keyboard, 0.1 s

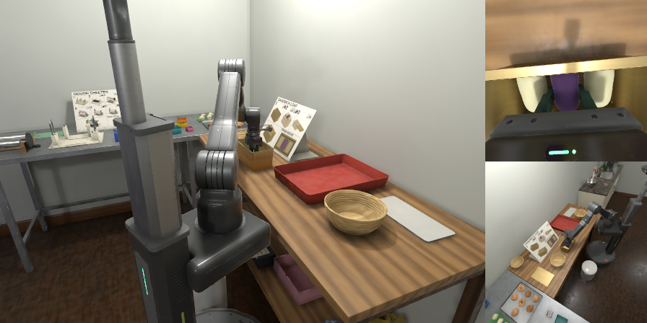R 51 579 1426, 0 100 0, 38 0 -93, 45. Base. Camera 615, -1 39 92, 100 1 0

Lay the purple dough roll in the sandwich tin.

> x1
